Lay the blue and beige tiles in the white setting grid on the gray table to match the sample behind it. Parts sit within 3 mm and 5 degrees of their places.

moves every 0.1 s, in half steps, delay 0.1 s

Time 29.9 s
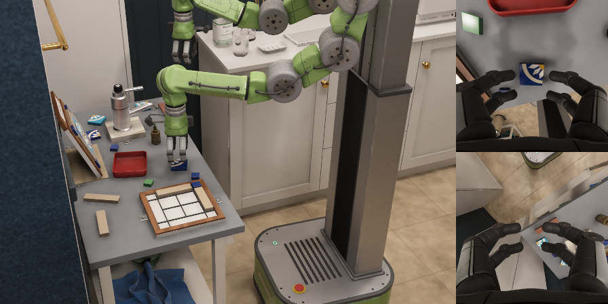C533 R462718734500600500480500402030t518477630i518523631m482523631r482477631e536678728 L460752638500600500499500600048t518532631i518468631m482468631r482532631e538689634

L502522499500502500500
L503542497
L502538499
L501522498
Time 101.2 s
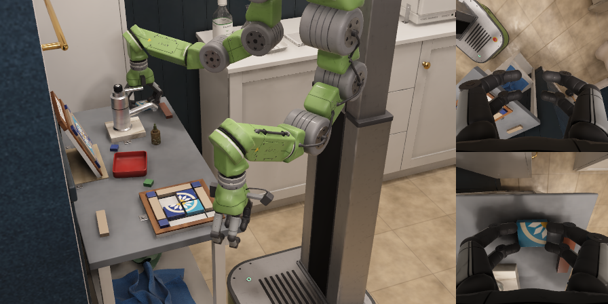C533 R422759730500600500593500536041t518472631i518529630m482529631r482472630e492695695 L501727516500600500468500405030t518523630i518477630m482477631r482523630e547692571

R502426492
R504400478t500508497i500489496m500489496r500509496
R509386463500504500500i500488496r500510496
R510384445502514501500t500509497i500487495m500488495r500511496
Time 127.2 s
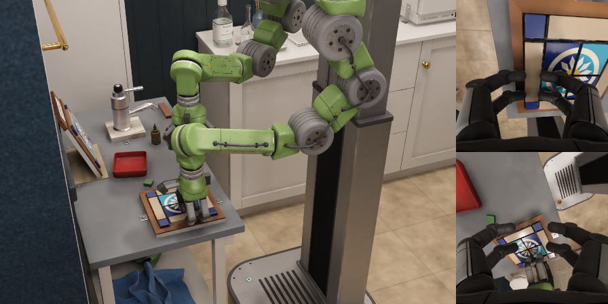C533 R472732615500600500600500493046t518469631i518531631m482531631r482469630e519689673 L474757570497600508465491593019t518518630i518484630m482483630r482518630e551700584

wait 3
L502500501t500495497i500509496m500509496r500490495
L502502501t500500499i500501500m500501500r500499500
Lt500501500i500499500m500499500r500501500
Lt500502500i500498500m500498500r500502500
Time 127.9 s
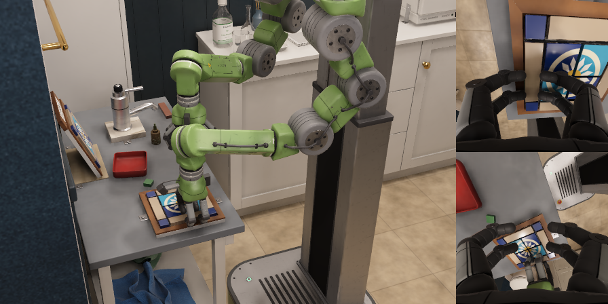C533 R472732615500600500600500493046t518469631i518531631m482531631r482469630e519689673 L474757570497600508465491593019t518518630i518484630m482483630r482518630e551700584

Lt500503500i500497500m500497500r500503500
Lt500504500i500496500m500497500r500504500
Lt500504500i500496500m500496500r500505501
Lr500505501
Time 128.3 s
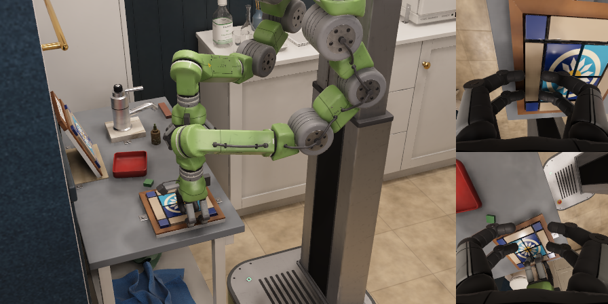C533 R472732615500600500600500493046t518469631i518531631m482531631r482469630e519689673 L474757570497600508465491593024t518521630i518481630m482481630r482520630e550700584

Lr500505501
hold
hold
Lt500499500
hold
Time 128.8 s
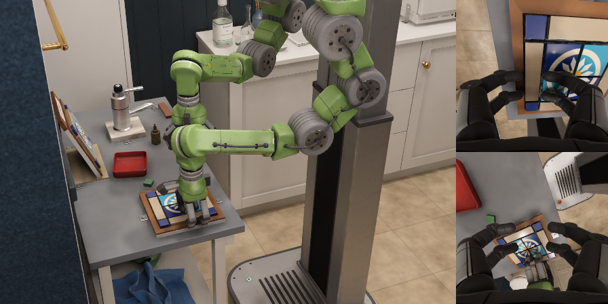C533 R472732615500600500600500493046t518469631i518531631m482531631r482469630e519689673 L474757570497600508465491593029t518524630i518478630m482478630r482524630e550700584

L501498502
L501488502r500501502
L502472501
L502456499i500499500r500499500
L502450501t500500501r500498499
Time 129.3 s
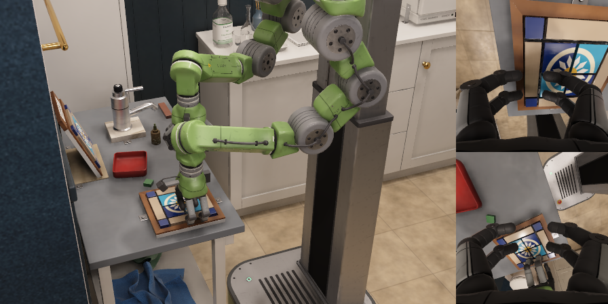C533 R472732615500600500600500493046t518469631i518531631m482531631r482469630e519689673 L474753570497600508465491593029t518523630i518478630m482478630r482525632e551699584

L502456501
L499466502m500499500
L499482502
hold
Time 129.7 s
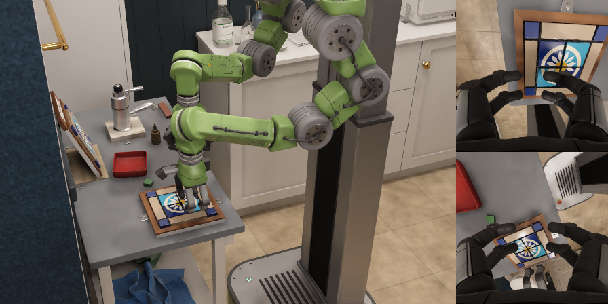C533 R472732615500600500600500493046t518469631i518531631m482531631r482469630e519689673 L474745570496600508465491593030t518523631i518477630m482477630r482524631e550696584

L502498501
hold
hold
hold
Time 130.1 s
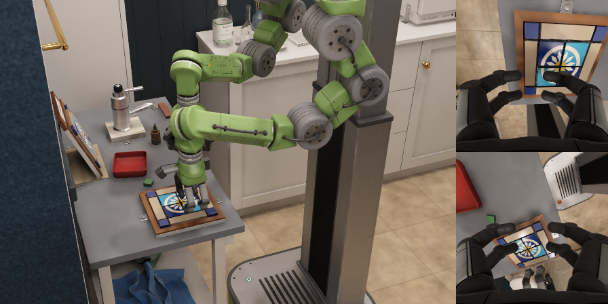C533 R472732615500600500600500493046t518469631i518531631m482531631r482469630e519689673 L474745570497600508465491593030t518523631i518477630m482477630r482524631e550695584

hold
hold
hold
hold
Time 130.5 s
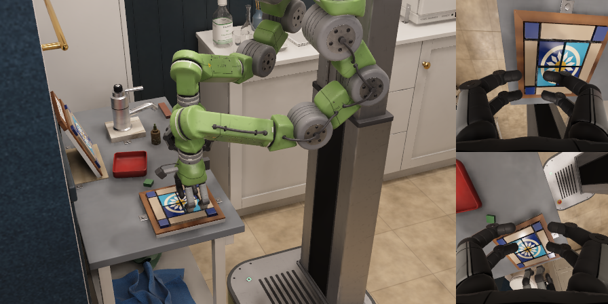C533 R472732615500600500600500493046t518469631i518531631m482531631r482469630e519689673 L474745570497600508465491593030t518523631i518477630m482477630r482524631e550695584

done
